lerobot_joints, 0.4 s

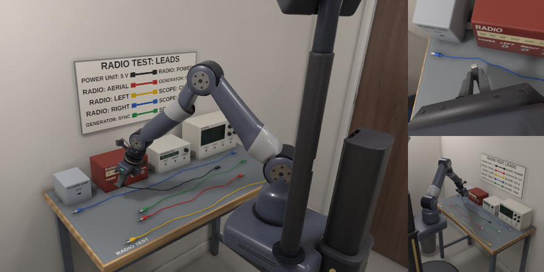R joints -21 52 80 -1 22 2, 620 215 85, 42 15 -90, 35 -94 0, 15. Torso joints 577. Base. Camera -333 875 744, 59 -72 -37, -76 -65 4
{"j1.pos": -21.1, "j2.pos": 51.8, "j3.pos": 79.7, "j4.pos": -1.3, "j5.pos": 22.0, "j6.pos": 1.8, "grip.pos": 13, "t1.pos": 577.0, "forward.pos": 0.0, "left.pos": 0.0, "turn_left.pos": 0.0}

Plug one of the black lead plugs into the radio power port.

{"j1.pos": -23.9, "j2.pos": 56.6, "j3.pos": 73.4, "j4.pos": -21.9, "j5.pos": 26.4, "j6.pos": 39.1, "grip.pos": 6, "t1.pos": 577.0, "forward.pos": 0.0, "left.pos": 0.0, "turn_left.pos": 0.0}
